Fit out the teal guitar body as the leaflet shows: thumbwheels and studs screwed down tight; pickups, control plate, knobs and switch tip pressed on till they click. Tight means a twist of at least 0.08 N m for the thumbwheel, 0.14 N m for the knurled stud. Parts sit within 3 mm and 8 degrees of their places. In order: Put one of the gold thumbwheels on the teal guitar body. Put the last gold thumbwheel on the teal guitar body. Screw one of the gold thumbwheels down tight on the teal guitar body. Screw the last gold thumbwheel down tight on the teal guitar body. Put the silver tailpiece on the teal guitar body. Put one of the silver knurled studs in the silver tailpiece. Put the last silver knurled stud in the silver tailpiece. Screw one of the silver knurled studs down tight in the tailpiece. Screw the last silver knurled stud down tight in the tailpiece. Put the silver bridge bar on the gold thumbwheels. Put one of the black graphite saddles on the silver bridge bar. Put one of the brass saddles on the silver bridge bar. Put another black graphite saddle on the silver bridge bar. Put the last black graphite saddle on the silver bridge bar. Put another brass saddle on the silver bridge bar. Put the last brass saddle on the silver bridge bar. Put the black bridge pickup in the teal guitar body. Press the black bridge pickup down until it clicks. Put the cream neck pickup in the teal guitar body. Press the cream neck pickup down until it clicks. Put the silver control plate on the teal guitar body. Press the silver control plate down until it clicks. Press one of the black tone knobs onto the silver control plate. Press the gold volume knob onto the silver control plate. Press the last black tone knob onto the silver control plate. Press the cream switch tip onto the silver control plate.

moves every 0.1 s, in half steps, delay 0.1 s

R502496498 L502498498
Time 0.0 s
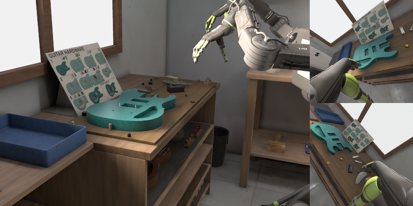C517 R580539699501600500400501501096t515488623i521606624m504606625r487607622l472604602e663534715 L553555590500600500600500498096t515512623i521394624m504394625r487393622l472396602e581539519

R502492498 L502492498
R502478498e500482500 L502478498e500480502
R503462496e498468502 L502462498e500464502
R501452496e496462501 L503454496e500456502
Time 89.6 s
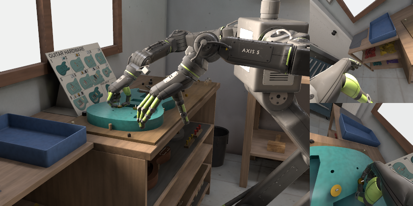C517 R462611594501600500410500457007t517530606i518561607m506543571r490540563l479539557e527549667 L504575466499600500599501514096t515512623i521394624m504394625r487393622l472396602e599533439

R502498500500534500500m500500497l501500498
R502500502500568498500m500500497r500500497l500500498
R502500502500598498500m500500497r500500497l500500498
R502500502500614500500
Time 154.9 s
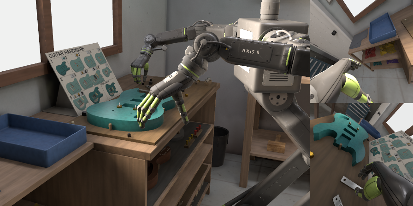C517 R482606696501600500443501418031t515524625i523570626m506570625r490540566l478539560e561539700 L504575466499600500599501514096t515512623i521394624m504394625r487393622l472396602e599534439

R502534500
R502532500
R502530500
R502526500
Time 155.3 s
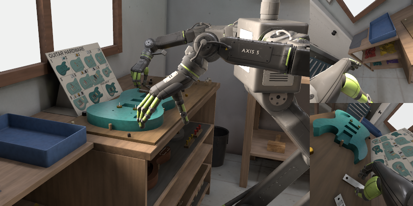C517 R482613696501600500443501418031t515524625i523570626m506570625r490540566l478539560e560542699 L504575466499600500599501514096t515512623i521394624m504394625r487393622l472396602e599534439

R502518500
R500508498
hold
hold
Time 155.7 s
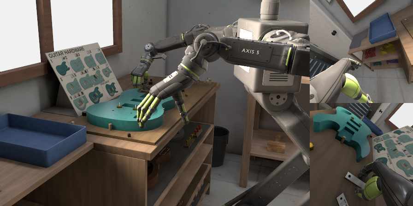C517 R482617696501600500443501418031t515524625i523570626m506570625r490540566l478539560e559543698 L504575466499600500599501514096t515512623i521394624m504394625r487393622l472396602e599534439

R502498500
hold
Rt500506500i500494500m500496501
R502498500
R502500500t500506500i500493500m500495500
Rt500505500i500493500m500494500
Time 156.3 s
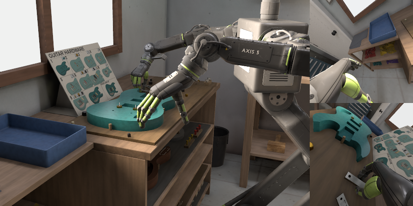C517 R482617696501600500443501418021t515529625i523564626m506566626r490540566l478539560e559544698 L504575466499600500599501514096t515512623i521394624m504394625r487393622l472396602e599534439

Rt500505500i500493500m500494500
Rt500500499i500498500m500494500
Rt500505499i500496499m500498499
Rt501512496i499493497m500496497r500500498l501500498
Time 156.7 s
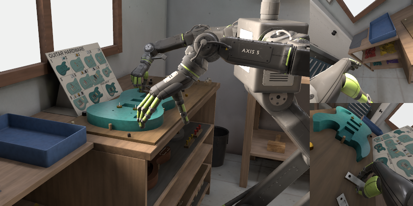C517 R482617696501600500443501418017t515529625i524561626m506561626r490540566l478539560e559544698 L504575466499600500599501514096t515512623i521394624m504394625r487393622l472396602e599534439

Rt502520494i499491496m500494496r500500497
R502496500t502521493i498490496m500493496l501500497
R502492500t502519494r500500497l501500497
R502484500i498490497m499492497r500500497
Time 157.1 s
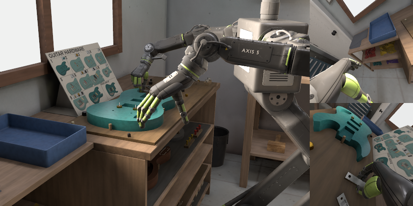C517 R482617696501600500443501418015t514531624i524561625m507562625r490540563l479539557e559543698 L504575466499600500599501514096t515512623i521394624m504394625r487393622l472396602e599534439

R502472498t503518494r500500497l501500498
R500460498r500500497l500500498
R500444498e511472506
R501430496r500501497l500500498
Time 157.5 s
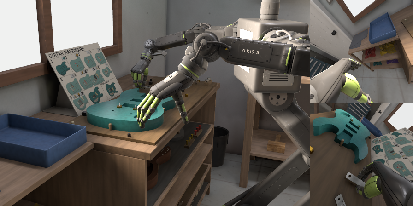C517 R482609696501600500443501418015t515531624i524561626m506562625r490540560l479539554e561540699 L504575466499600500599501514096t515512623i521394624m504394625r487393622l472396602e599533439

R499424478
R496426453500498500500r500501498l500501498
R492440420500496500500
R488460392500494500500r500501498
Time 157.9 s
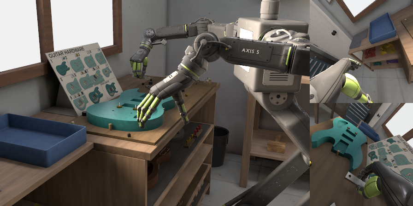C517 R480595687501600500444501417015t515531624i524561626m506562625r490541558l479540552e564535701 L504575466499600500599501514096t515512623i521394624m504394625r487393622l472396602e599533439

R486480375500492500500e481486489
R485492369498492500500r499501499l500501499
R485496369498494500500
R487498369500494500500
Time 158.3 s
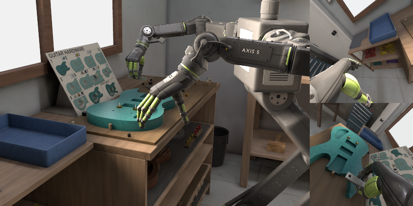C517 R477592659501600500448501414015t515531624i524561626m506562625r490542556l478541551e558533698 L504575466499600500599501514096t515512623i521394624m504394625r487393622l472396602e599533439

R487498369500492500500e446490467
R487498369498492500500e441486460
R485496369500494502500e438490453
R485496369500494502500e438490448
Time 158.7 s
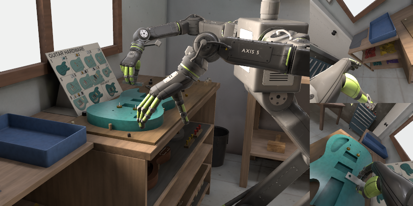C517 R473592630501600500453501412015t515531624i524561626m506562625r490542556l478541551e545531689 L504575466499600500599501514096t515512623i521394624m504394625r487393622l472396602e599533439

R487498369498492500500e437488439
R487498371498492500500e435490429
R487498371500494502500e436494421
R486502373500494502500e440500416
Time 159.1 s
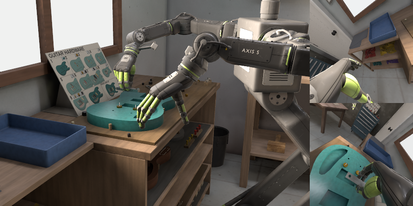C517 R469593602502600500458501409015t515531624i524561626m506562625r490542556l478541551e531529674 L504575466499600500599501514096t515512623i521394624m504394625r487393622l472396602e599533439

R488514379500494502500e447504412
R490528394500494502500e455516415
R494540435e473520444
R497544477498498502500
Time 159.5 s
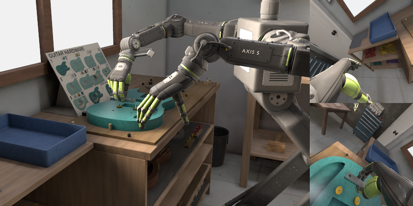C517 R467599579501600500462501408015t515531624i524561626m506562625r490542556l478541551e521531658 L504575465499600500599501514096t515512623i521394624m504394625r487393622l472396602e599533439

R500536502
R503522504
hold
hold
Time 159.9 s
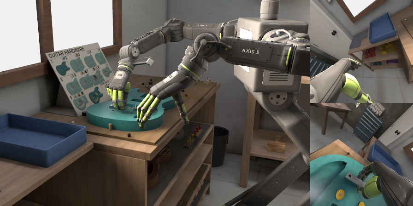C517 R467604579501600500462500407015t515531624i524561626m506562625r490542556l478541551e521535657 L504575466499600500599501514096t515512623i521394624m504394625r487393622l472396602e599533439

hold
R502498502
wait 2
R501498504
hold
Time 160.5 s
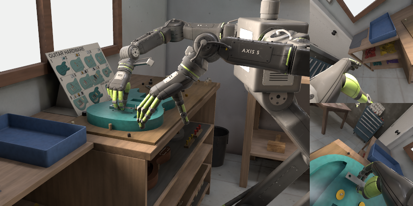C517 R467604579501600500462500407015t515531624i524561626m506562625r490542556l478541551e521535657 L504575466499600500599501514096t515512623i521394624m504394625r487393622l472396602e599533439

hold
hold
R501498504500502500500
R501500506500504500500
R501502504
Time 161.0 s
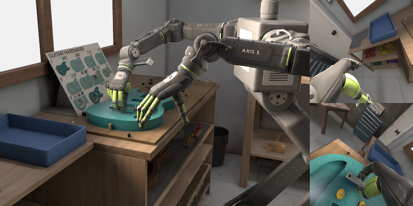C517 R466605580501600500461500408015t515531624i524561626m506562625r490542556l478541551e521535658 L504575466499600500599501514096t515512623i521394624m504394625r487393622l472396602e599533439

R504504503
R504504503
R502502502
hold
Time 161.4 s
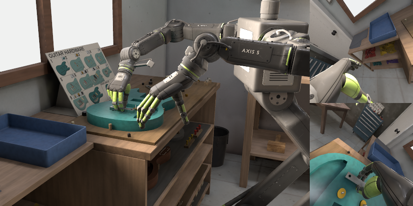C517 R467606580501600500461500408015t515531624i524561626m506562625r490542556l478541551e521536658 L504575466499600500599501514096t515512623i521394624m504394625r487393622l472396602e599533439

R502500500
R502502500
hold
hold
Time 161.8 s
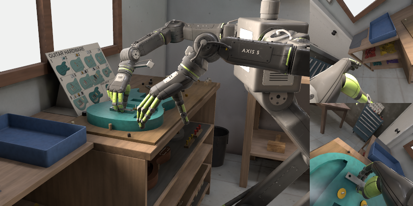C517 R467607580501600500461500408015t515531624i524561626m506562625r490542556l478541551e521536657 L504575466499600500599501514096t515512623i521394624m504394625r487393622l472396602e599533439

R502498502
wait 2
Rt502509498i499494499m500496499
R502496502t500499500i500499500m500499500
Rt500498500i500502500m500502500
Rt500496500i500504500m500504500
Rt500495499i500508499m500507499r500499502l500499501
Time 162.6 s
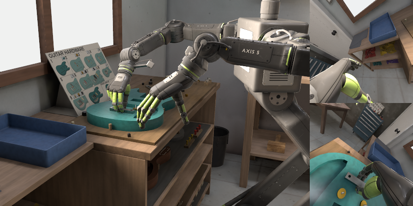C517 R466607580501600500461500408020t515528624i524563626m506563625r490542556l478541551e521536657 L504575466499600500599501514096t515512623i521394624m504394625r487393622l472396602e599533439

Rt500495500m500505500r501497503l501498503
Rt500498500i500504499r500499506l501499505
Ri500501500l501499504
R502490502i500499500r500500504
